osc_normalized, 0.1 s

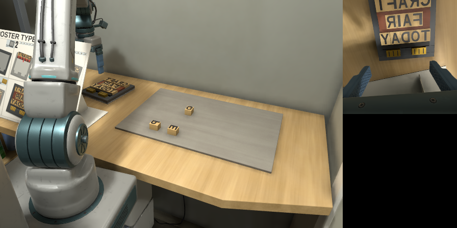R 548 216 127, 1 -1 -100, -27 -96 0, 100. Base. Camera -306 -354 503, 83 24 -51, 28 -96 2

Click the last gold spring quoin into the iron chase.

[-0.004, -0.024, 0.041, 0.000, 0.000, 0.000, -0.82, 0.000, 0.000, 0.000]
